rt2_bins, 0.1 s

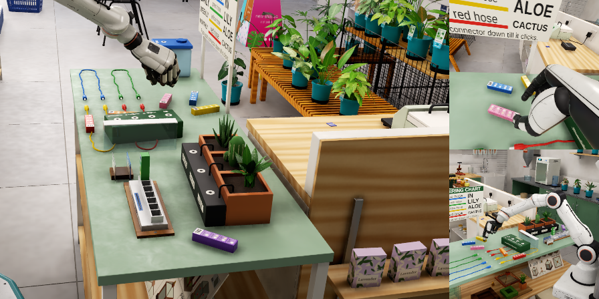R 861 1 103, 29 32 -90, 74 -67 0, 23, tips 21 35 176, 21 98 178, 9 61 105, -14 57 94, -30 56 85. Base. Camera -147 -1754 773, 54 73 -41, 82 -57 7

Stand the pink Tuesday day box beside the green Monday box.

0 129 130 118 124 132 129 212 128 128 128 128 128 128 128 128 128 128 128 128 128 128 128 128 128 128
